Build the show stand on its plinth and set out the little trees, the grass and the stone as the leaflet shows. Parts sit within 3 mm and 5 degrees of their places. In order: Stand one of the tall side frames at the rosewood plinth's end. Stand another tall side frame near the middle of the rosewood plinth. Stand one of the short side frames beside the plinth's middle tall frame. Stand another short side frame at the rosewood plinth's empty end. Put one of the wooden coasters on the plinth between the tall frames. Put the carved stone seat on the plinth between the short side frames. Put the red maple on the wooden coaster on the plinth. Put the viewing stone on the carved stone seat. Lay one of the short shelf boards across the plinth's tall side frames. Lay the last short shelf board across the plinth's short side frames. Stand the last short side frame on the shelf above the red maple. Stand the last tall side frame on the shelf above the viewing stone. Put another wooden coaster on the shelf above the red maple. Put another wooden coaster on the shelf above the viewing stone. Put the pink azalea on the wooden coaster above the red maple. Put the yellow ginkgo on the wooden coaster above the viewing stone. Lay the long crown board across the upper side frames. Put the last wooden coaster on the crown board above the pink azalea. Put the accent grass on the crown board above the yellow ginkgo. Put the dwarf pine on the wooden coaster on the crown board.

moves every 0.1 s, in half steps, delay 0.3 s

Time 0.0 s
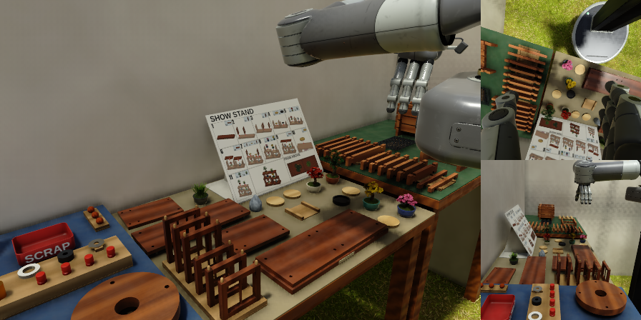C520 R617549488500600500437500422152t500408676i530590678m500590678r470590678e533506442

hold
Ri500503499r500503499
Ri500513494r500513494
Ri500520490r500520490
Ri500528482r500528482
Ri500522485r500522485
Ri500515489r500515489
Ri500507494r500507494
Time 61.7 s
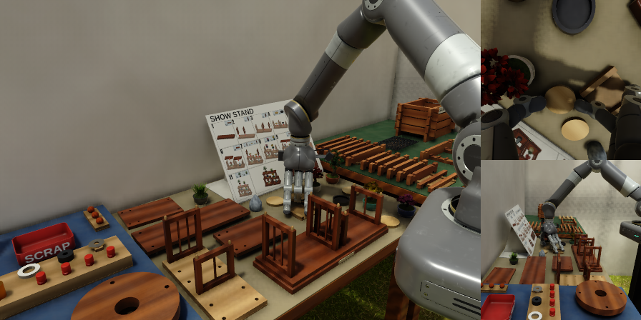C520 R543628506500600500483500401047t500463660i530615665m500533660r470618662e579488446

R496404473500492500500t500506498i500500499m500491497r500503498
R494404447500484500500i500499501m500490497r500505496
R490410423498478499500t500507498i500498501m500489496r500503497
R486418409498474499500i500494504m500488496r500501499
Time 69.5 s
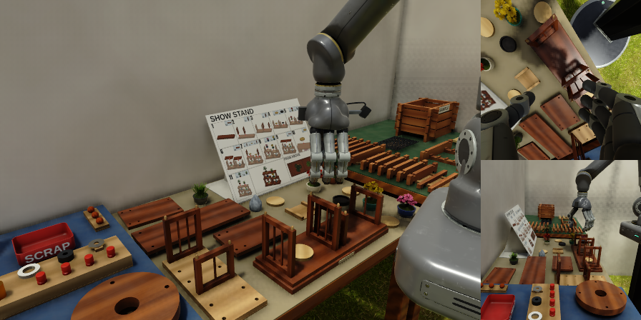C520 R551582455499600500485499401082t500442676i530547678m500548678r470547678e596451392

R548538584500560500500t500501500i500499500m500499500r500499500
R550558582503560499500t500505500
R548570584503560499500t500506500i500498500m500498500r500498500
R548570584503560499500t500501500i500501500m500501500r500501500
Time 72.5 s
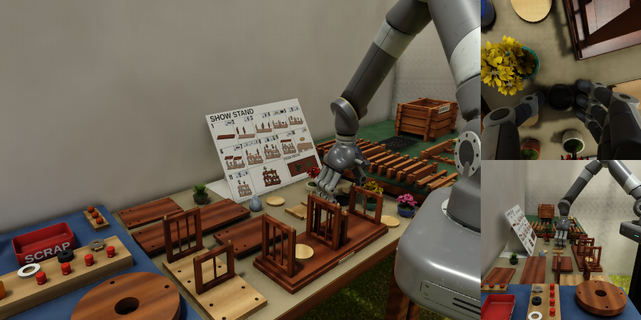C520 R576626498500600500406500465052t500461676i530535678m500536678r470535678e601479441

Rt500517495i500491498m500487497r500491498
Rt500513497
R500498500t500507499i500499501m500486498r500500501
R500494500t500504500i500501501m500487498r500502501
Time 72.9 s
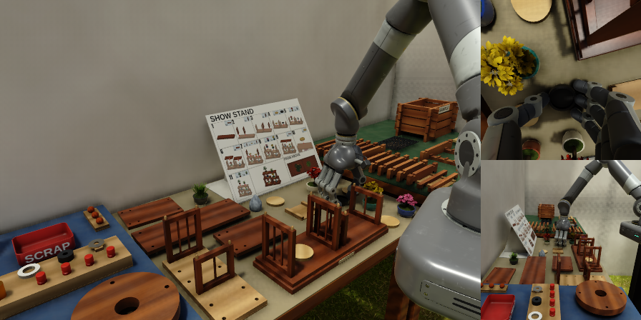C520 R576626498500600500406500465047t500469674i530527676m500539679r470527676e601479441

R500484500t500502500i500503501m500489498r500503501
R501470498t500501500i500504501m500490499r500504501
R500450494500504500500t500501500i500504501m500491499r500504501
R498430487500510500500t500501500i500503501m500492499
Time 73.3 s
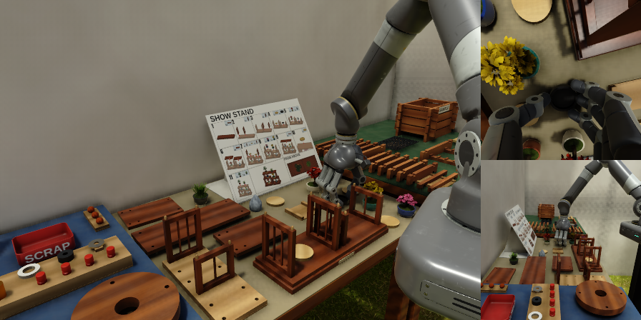C520 R576625498500600500406500465048t500468675i530526677m500539679r470526676e601478441

R494412473500522500500t500501500m500493499r500502501
R492398460498532499500t500501500
R491396446498542499500i500501500m500494499
R488404435498550499500r500501500
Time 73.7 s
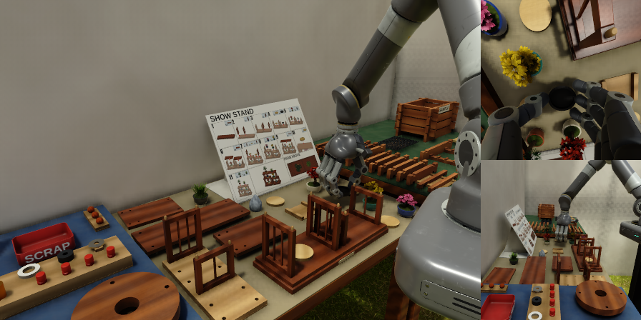C520 R576612496500600501404500471049t500465676i530530678m500537679r470530677e601469430

R486438428497556501500
R486474423497560501500
R486494422498560499500t500503499m500494499
R486502422498560499500r500499500
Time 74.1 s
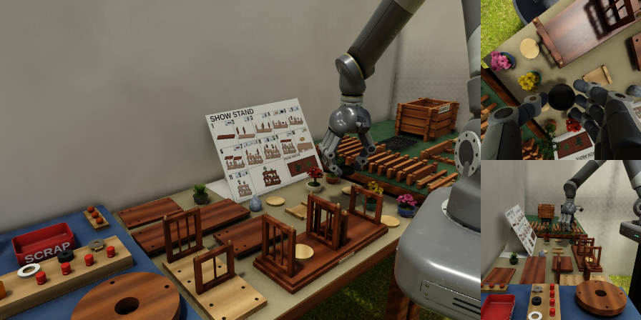C520 R573591483500600501400500504049t500464676i530531678m500536679r470531678e598457409

R486518422497560501500t500504499
R488536424497558501500i500499500m500493499
R489560433498552499500t500505499
R489578444500544500500
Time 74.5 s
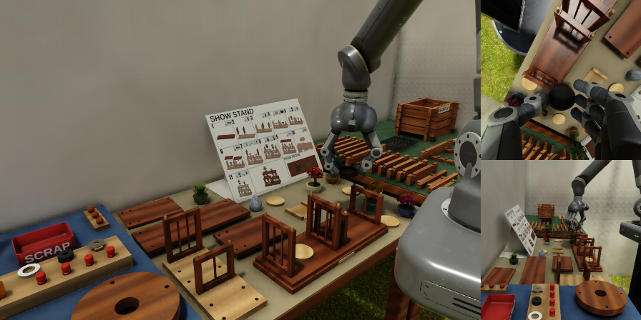C520 R570590466500600501413500549049t500464676i530531678m500536679r470531678e595453397

R493576464499528502500m500494499
R497560484499512502500t500504499
R500540494
R501524498500500500500t500503499
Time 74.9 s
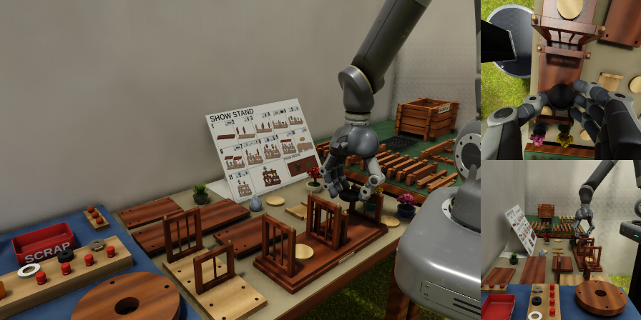C520 R568604452500600500436500577048t500464676i530530678m500536679r470531678e592455402

R500512500i500501500
R499506502
hold
Rt500505500i500499500
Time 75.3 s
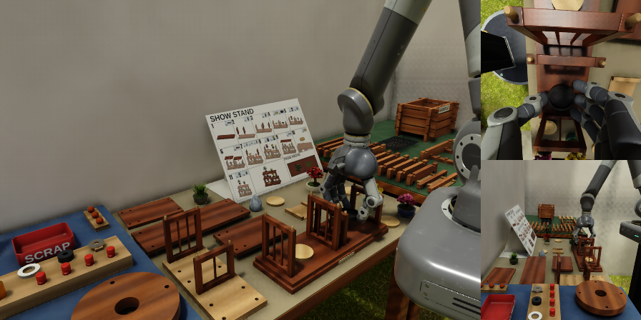C520 R568612451500600500438500579049t500464676i530530678m500536679r470531678e590457408

Rt500505499m500493499
hold
R500502500t500504499m500494499
R500512500i500501500
R499520502t500503500
